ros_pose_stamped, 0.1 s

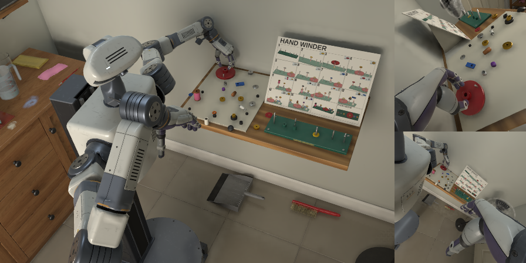R 299 -118 458, -1 0 -100, 18 98 0, 96, tips 15 -12 123, 21 106 124, 4 106 125, -13 107 122, -28 104 102. L 130 763 61, 0 0 -100, -99 11 0, 34, tips 15 -22 124, 23 -71 126, 6 -71 125, -10 -40 66, -21 -39 59. Base. Camera 680 -744 1186, -32 64 -70, 93 36 -9
right_pose: {position: {x: 0.2991, y: -0.1182, z: 0.4578}, orientation: {x: -0.093, y: -0.996, z: 0.001, w: 0.003}}
right_gripper: {position: 0.0960}
right_thumb: {thumb_x: 0.0150, thumb_y: -0.0120, thumb_z: 0.1231}
right_index: {index_x: 0.0211, index_y: 0.1056, index_z: 0.1242}
right_middle: {middle_x: 0.0040, middle_y: 0.1063, middle_z: 0.1253}
right_ring: {ring_x: -0.0125, ring_y: 0.1067, ring_z: 0.1216}
right_little: {little_x: -0.0281, little_y: 0.1044, little_z: 0.1022}
left_pose: {position: {x: 0.1305, y: 0.7627, z: 0.0607}, orientation: {x: 0.668, y: -0.744, z: 0.001, w: 0.000}}
left_gripper: {position: 0.0342}
left_thumb: {thumb_x: 0.0154, thumb_y: -0.0221, thumb_z: 0.1244}
left_index: {index_x: 0.0235, index_y: -0.0713, index_z: 0.1256}
left_middle: {middle_x: 0.0061, middle_y: -0.0712, middle_z: 0.1252}
left_ring: {ring_x: -0.0098, ring_y: -0.0404, ring_z: 0.0657}
left_little: {little_x: -0.0210, little_y: -0.0390, little_z: 0.0595}
base: {forward: 0.0000, left: 0.0000, turn_left: 0.000}

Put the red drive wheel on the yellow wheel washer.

right_pose: {position: {x: 0.2991, y: -0.1179, z: 0.4578}, orientation: {x: -0.093, y: -0.996, z: 0.001, w: 0.003}}
left_pose: {position: {x: 0.1311, y: 0.7634, z: 0.0547}, orientation: {x: 0.669, y: -0.744, z: 0.000, w: 0.000}}
left_thumb: {thumb_x: 0.0154, thumb_y: -0.0224, thumb_z: 0.1243}
left_index: {index_x: 0.0234, index_y: -0.0713, index_z: 0.1256}
left_ring: {ring_x: -0.0099, ring_y: -0.0404, ring_z: 0.0651}
left_little: {little_x: -0.0207, little_y: -0.0390, little_z: 0.0595}
